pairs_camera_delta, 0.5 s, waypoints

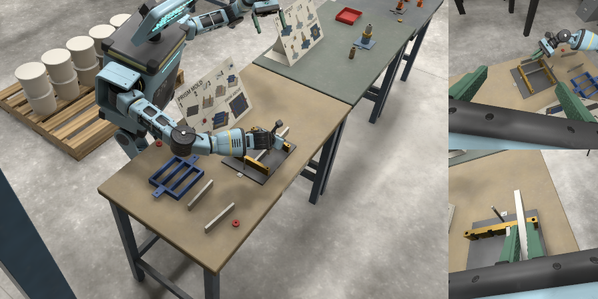R 242 -50 1820, 47 -7 88, 81 44 -40, 12. L 209 -535 1815, 27 96 -12, -94 23 -23, 110. Base. Camera 2278, 1 -69 -73

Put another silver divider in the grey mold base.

R: position x=-11 y=+39 z=+21 rotation rx=-0.1 ry=+0.7 rz=+0.5 grip=-12 | L: position x=+0 y=+0 z=+0 | base forward=+0 left=+0 turn_left=+0.0
